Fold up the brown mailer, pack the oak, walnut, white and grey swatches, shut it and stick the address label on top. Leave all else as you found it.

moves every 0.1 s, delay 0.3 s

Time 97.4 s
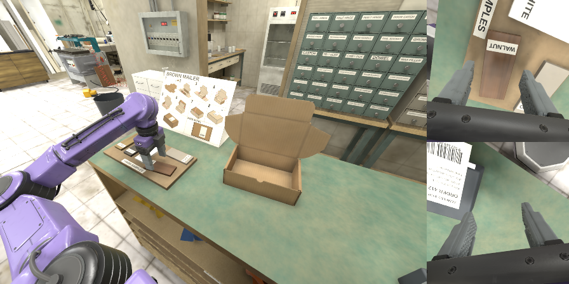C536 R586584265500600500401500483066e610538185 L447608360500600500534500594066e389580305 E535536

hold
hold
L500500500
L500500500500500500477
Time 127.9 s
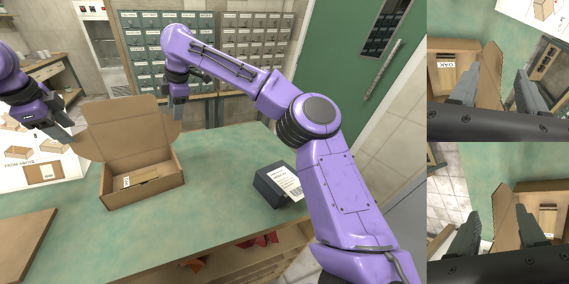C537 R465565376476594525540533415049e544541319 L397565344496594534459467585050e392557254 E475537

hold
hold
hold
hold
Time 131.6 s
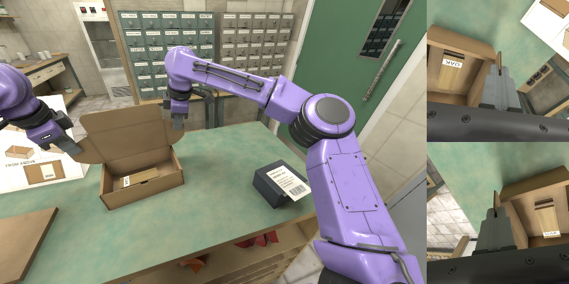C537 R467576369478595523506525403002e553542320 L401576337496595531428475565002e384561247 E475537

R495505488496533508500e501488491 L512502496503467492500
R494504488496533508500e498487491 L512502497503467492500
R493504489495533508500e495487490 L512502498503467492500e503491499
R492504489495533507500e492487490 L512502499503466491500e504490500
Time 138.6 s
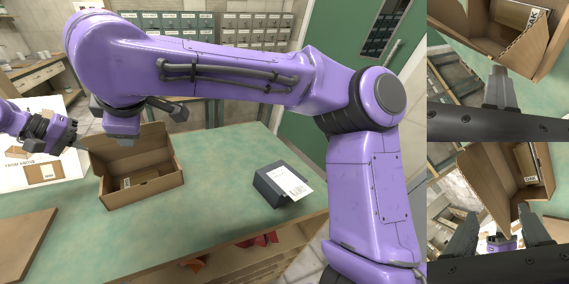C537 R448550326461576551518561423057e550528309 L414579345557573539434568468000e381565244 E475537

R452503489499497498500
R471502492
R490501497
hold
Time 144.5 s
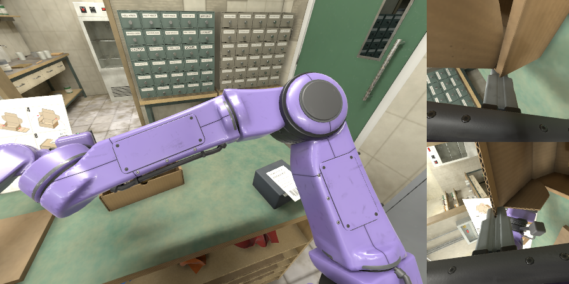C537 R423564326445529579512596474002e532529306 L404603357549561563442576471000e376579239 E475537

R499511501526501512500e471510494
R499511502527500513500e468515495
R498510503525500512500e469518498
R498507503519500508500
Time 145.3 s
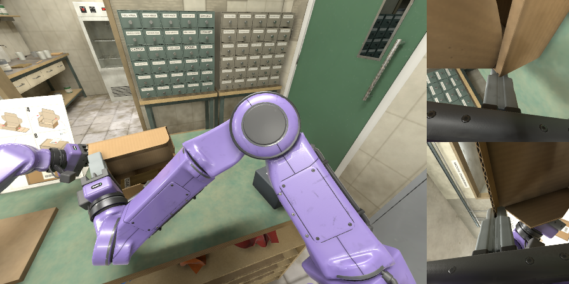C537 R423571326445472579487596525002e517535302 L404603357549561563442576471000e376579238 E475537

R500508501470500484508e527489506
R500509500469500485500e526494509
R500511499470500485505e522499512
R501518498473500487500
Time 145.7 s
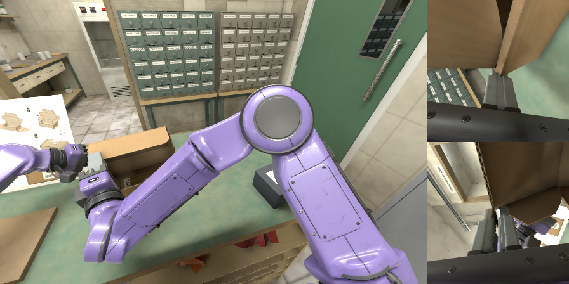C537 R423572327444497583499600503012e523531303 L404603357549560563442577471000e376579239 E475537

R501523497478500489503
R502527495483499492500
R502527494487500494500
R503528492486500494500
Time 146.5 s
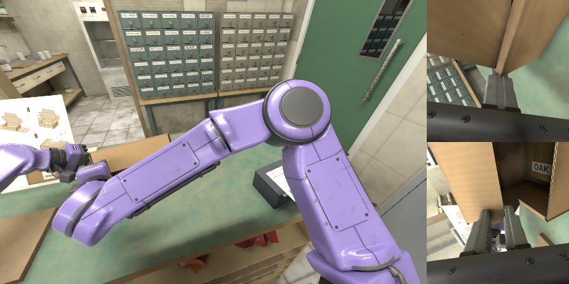C537 R424584323448544573519590460022e528532307 L404603357549561563442576471000e376579239 E475537

R504527491474499488496
R504528492481499491500
R503526493487500494500
R502520496493500496500
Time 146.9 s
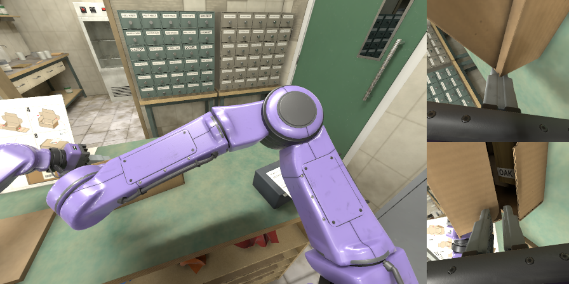C537 R426592320457569557531571437014e529536311 L404603357549560563442576471000e376579239 E475537

hold
hold
R500502500499500500503
R500501500499500500503
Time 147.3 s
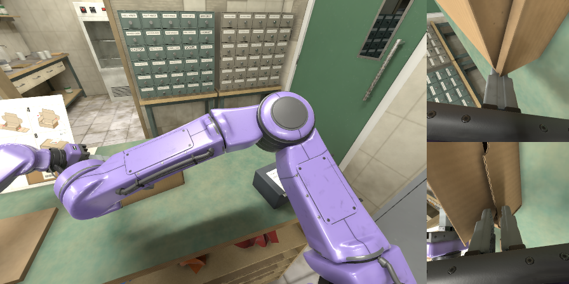C537 R427599318460577549535562430014e528539313 L404603357549560563442576471000e376579239 E475537

hold
hold
hold
hold
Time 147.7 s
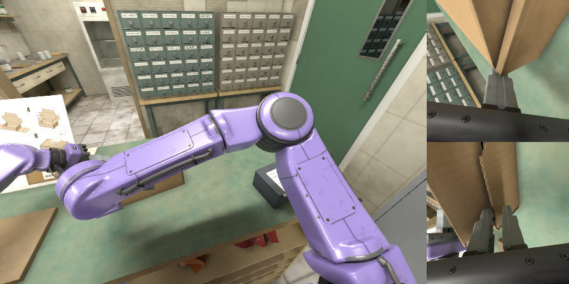C537 R427599318460578549535562430017e528539313 L404603357549560563442576471000e376579239 E475537

R510497493e508497501 L499488504
R523494488e518492501 L498476507
R541488494e538490505 L500465507499501501500
R555483508e555492509 L506463503498501503500
R566479523e571498511 L519467491494502506500
R571478533e580505510 L530473480491503509500
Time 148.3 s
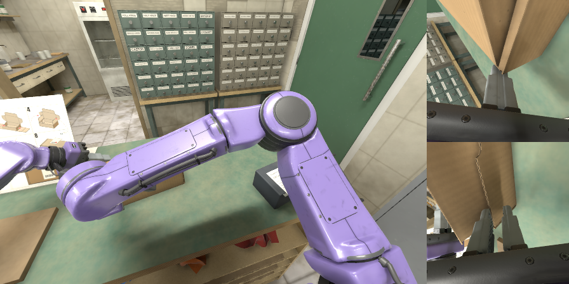C537 R431598315460578548535562429017e534537313 L404599358549560563443577471000e378576241 E475537

R573478537e584512506 L540478469488504512500
R574478537e584519501 L544480462487504514500
R572480533497502500500e581524495 L546480459486505515500
R571484528493503501500e576528490 L547481459486505515500
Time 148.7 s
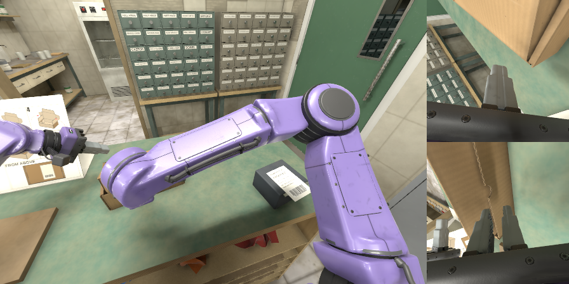C537 R451592322460578548535562430017e558537317 L410588355546568557437571468000e379568241 E475537

R567489521486505502500e569531486 L546484461486505514500
R564494514481507504500e562533483 L543488465487504513500
R561500505475509505500e555536481 L535499475490503510500
R555503499472510506500 L526509486493502506500
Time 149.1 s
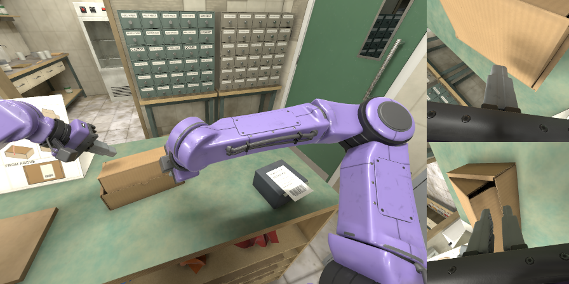C537 R474585333459579546533560427017e583546315 L425582342537582544425554462000e381557240 E475537

R539503497478508505500 L515512495
L507508499
hold
R501500499498500499500
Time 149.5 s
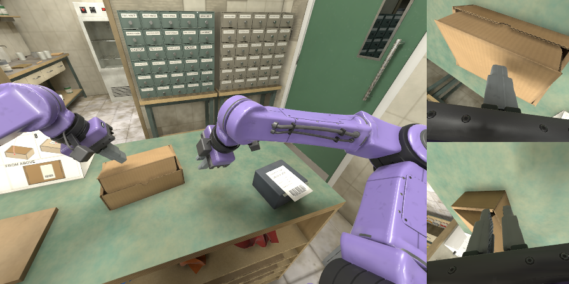C537 R494585335458586528522540411017e599557309 L436582334528590534418541460000e384552243 E475537

hold
hold
hold
R517502498489504503503 L501509500
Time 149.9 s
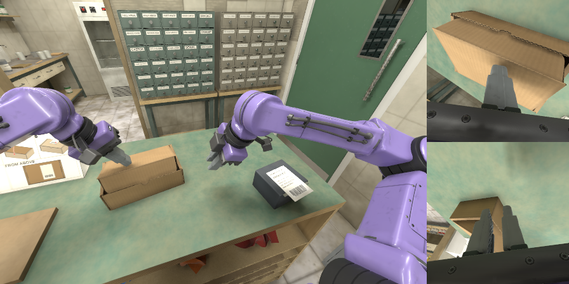C537 R497585334457587523519533408017e601558308 L437583334529590533418541459000e385552243 E475537

R534503495479508505500 L501517500500501500500
R549504493470511508500 L502524499
R554504493467512508500 L504524497e494511499
R555504493466512509500 L503523497e494511498
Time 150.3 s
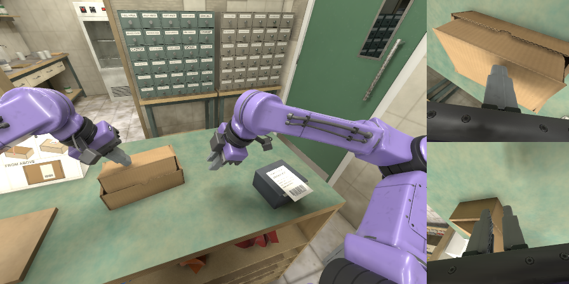C537 R499586334457588519517528406020e604561306 L437584334529590533418541459000e385553243 E475537

R554503493465512508503 L502520497e495510499
R554503493465512508500 L501518498e496509499
R554502494465512508500 L500516499
R554501495466512508500 L500516499
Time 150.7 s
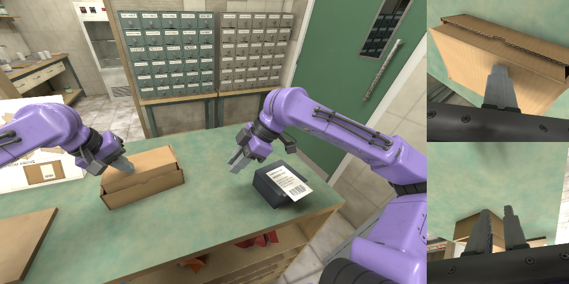C537 R516587332449586494503494400023e613574297 L438591333529590533418541460000e383556242 E475537

R553501495466512508500 L500515499
R553501495466512508500 L500511499
R553500495465512508503
R554499496466512508500
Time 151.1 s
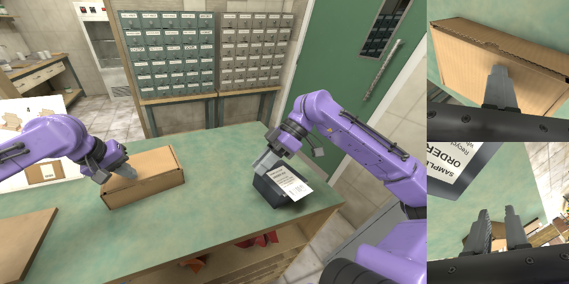C537 R534587330438573471492457410023e618584288 L438597333529590533418541460000e381558242 E475537

R554499497466512508500
R554499497466512508500
R554499498466512508500
R554499498466511508500
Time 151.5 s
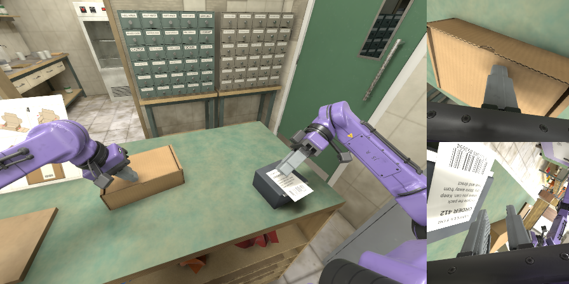C537 R551587328427552456487426434026e621591280 L438598333529590533418541460000e381559242 E475537

R554499499466511508503
R550500499467511508500
R545503499470511508500
R531510497476509506500
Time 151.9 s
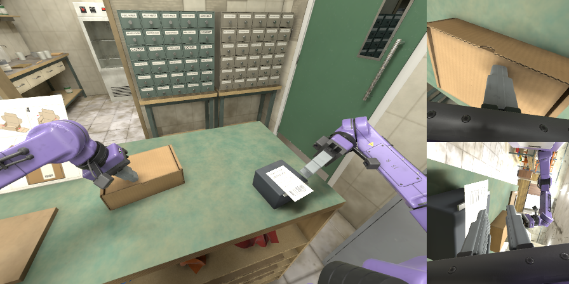C537 R569587328417527451488406468026e623591272 L438598333529590533418541460000e381559242 E475537

R517518495482506504500
R499526493489503502500
R488530492
R487524493
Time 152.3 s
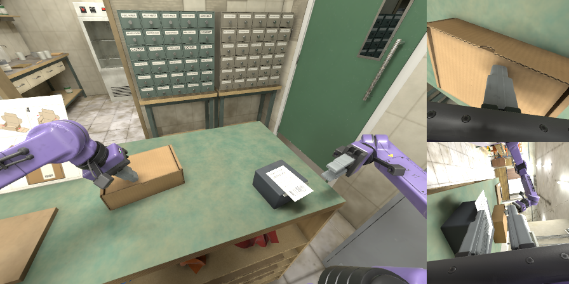C537 R582589327410505457494400501029e624589267 L438598333529590533418541460000e381559242 E475537

R492514496500500500500
hold
hold
hold
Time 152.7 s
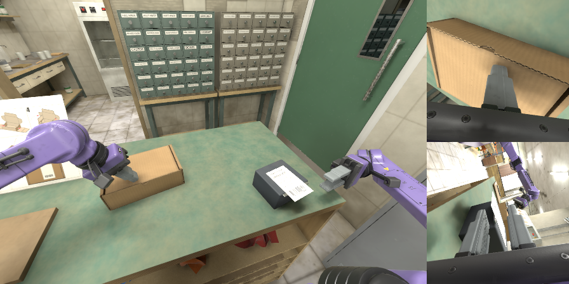C537 R580597325409500458496400508029e624591264 L438598333529590533418541460000e381559242 E475537

R491500497
R482501493
R474501489
R472501488
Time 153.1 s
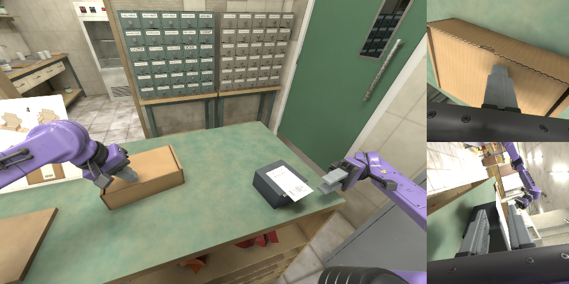C537 R579598325409500458496400508029e624591264 L438598333529590533418541460000e381559242 E475537

R472501487
R474500488
R481500491
hold
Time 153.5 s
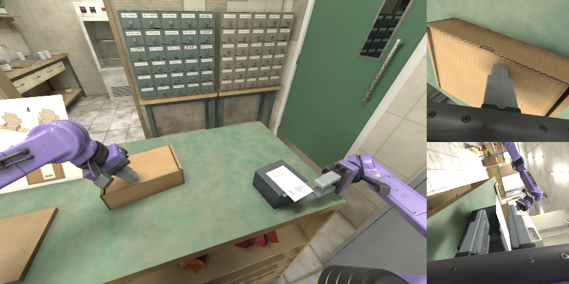C537 R571598321409500458496400508029e624594260 L438598333529590533418541460000e381559242 E475537

hold
hold
hold
R500500500500500500483
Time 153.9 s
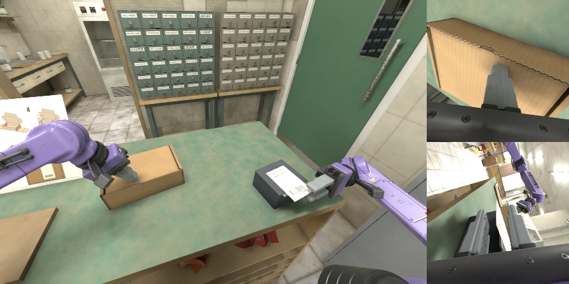C537 R566599319409500458496400508029e623595258 L438598333529590533418541460000e381559242 E475537

hold
hold
hold
R500500500500500500488
hold
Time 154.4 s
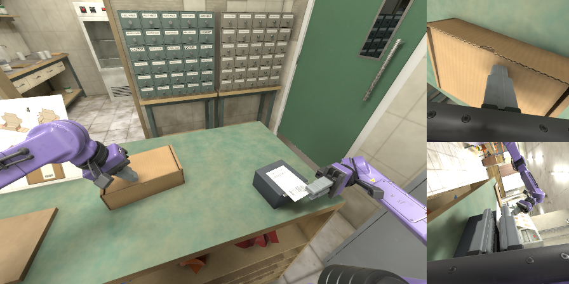C537 R566599319409500458496400508012e623595258 L438598333529590533418541460000e381559242 E475537

hold
R500501500
hold
hold
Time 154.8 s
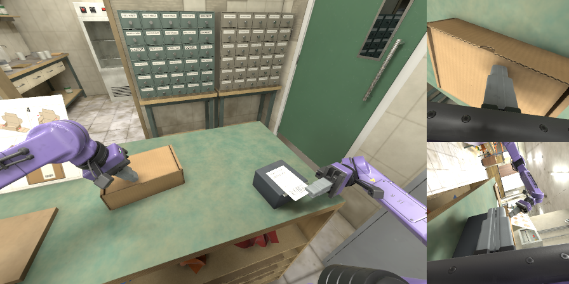C537 R566598319409500458497400508000e623595259 L438598333529590533418541460000e381559242 E475537

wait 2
R500499500 L500499500
R500493500e499495500 L500493500e500492501
R500483500e499485500 L500483500e500482501
R500472500e499475500 L500472500e500472500
R500467499e500469500 L500466499e501468500
R500465499e500469500 L500464499e501468500
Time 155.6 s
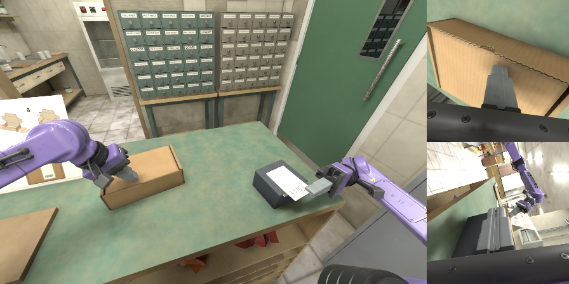C537 R566598319409500458496400508000e623596258 L438599333529590533418541460000e381559242 E475537

R500467500e500470500 L500467500e501469500
R500473500e500471500 L500473501e500472500
R500483500e500477500 L500483500e499479500
L500492500e499489500
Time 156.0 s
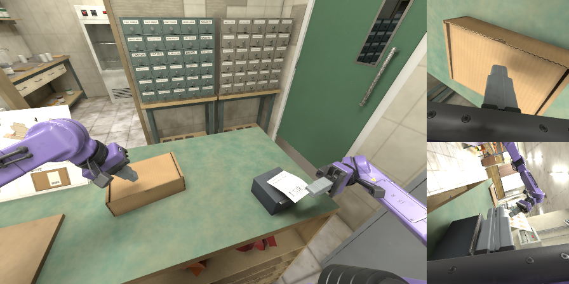C537 R566597319409500458496400508000e623596258 L438597333529590533418541460000e382558242 E475537

hold
hold
hold
hold
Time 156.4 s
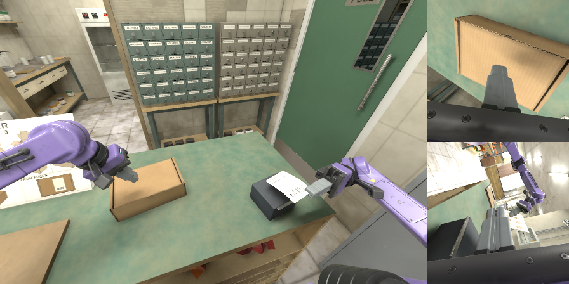C537 R566599319409500458496400508000e623596258 L438599333529590533418541460000e381559242 E475537

R478500504 L499499503502508505500
R457500509499500500500 L497499508503517509500
R438500513499500499500 L496500512505524512500
R433501514498501499500 L495500514505526513500e509504515
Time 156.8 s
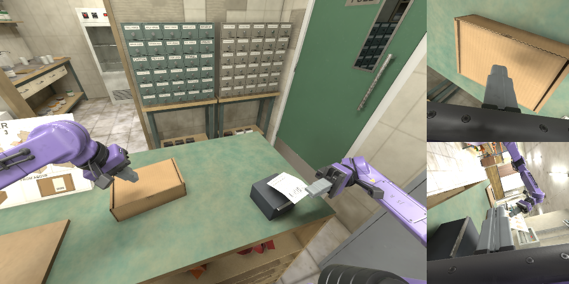C537 R565599319409500458496400508000e623596259 L438599333529590533417541461000e381559242 E475537

R431501514 L495500514505526513500e509506515
R432501513498502499500 L495498513506526514500e509505515
R432500513 L495499513505526514500e509504513
R432500514498502499500 L495499513506526514500e509503513
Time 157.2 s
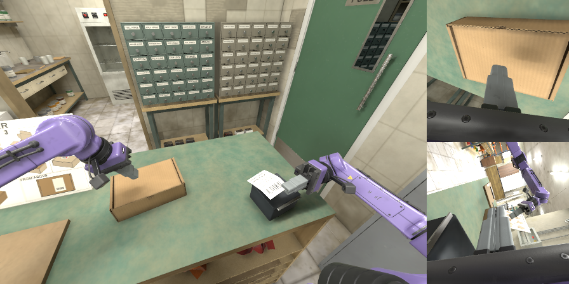C537 R545599323409500458495401510000e623596267 L437599337525592530405529488000e384560246 E475537

R432501514 L495500513505526514500e509504512
R432501514498502499500 L495499514505527514500
R432501514 L495499514505527514500
R432501514498502498500 L495499514506527513500
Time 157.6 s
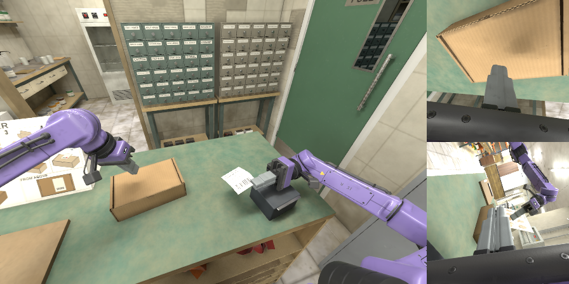C537 R523599328409500458495401512000e620590282 L435598341519594530403514518000e387561251 E475537

R431501515 L496499514506526513500
R431502515498502498500 L495499513506526513500e508506511
R431501514498502499500 L495499514505526514500e508507509
R431502514498502499500 L495499514505526514500e508506509
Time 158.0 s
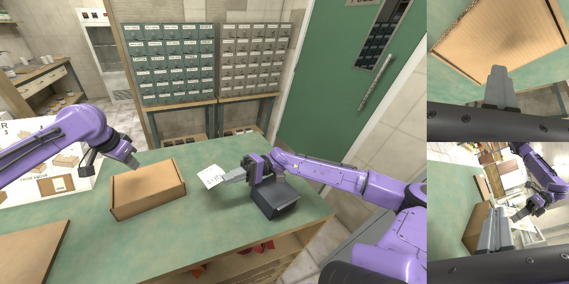C537 R501599332409500459493401514000e611578301 L434598346514594530412498547000e390562255 E475537

R432501514498502499500 L495498514506526514500e508505510
R432501514 L496499514506526513500e507506509
R433501514498502499500 L496499514506526513500e506506507
R435503513 L498500515505525513500e508506508
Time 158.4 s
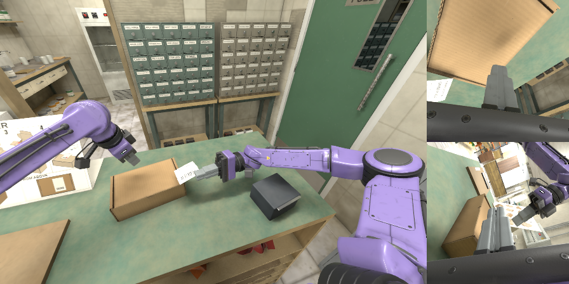C537 R479600337409501459492402516000e595569316 L432598350509594532431482570000e393564258 E475537

R448509510 L511508516504518510500e512507511
R463515507499501500500 L525518518e519509517
R481520502 L533526517
R493522499 L531529514
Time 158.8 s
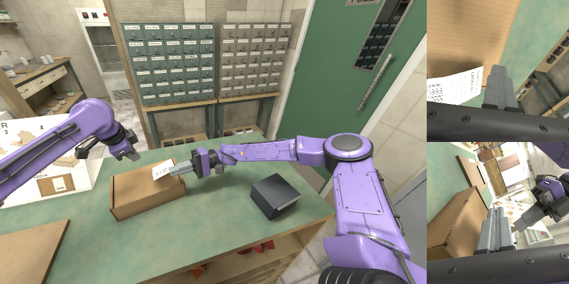C537 R458601341408501460491402518000e577568326 L432598355505593536456470585000e396566261 E475537

R500521496 L520530509500500500500
R502519494 L510529504
R501512494 L502524501
L500520500e497511499
